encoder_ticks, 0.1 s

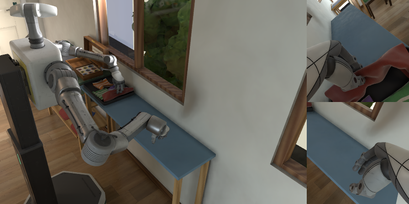R joints -20 76 -3 122 78 -40 7, 437 -454 142, -8 25 -97, 95 31 0, 30, tips 15 27 134, 26 74 136, 7 74 135, -11 43 71. L joints 44 50 -58 95 92 -56 -51, 594 186 65, 0 0 -100, 0 100 0, 1, tips 17 -39 134, 26 -55 136, 6 -56 135, -11 -47 60. Torso joints 811. Base. Camera -286 -1313 1137, 52 64 -56, 79 -62 3
1824,2907,2019,3433,2939,1591,2127,30,15,27,134,26,74,136,7,74,135,-11,43,71,2551,2617,1387,3129,3099,1416,1465,1,17,-39,134,26,-55,136,6,-56,135,-11,-47,60,811,0,0,2048

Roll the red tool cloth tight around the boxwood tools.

1823,2907,2019,3433,2939,1591,2127,30,15,27,134,26,74,136,6,74,136,-11,43,71,2547,2617,1387,3122,3101,1417,1455,1,18,-51,131,24,-48,133,6,-51,133,-11,-47,60,811,0,0,2048
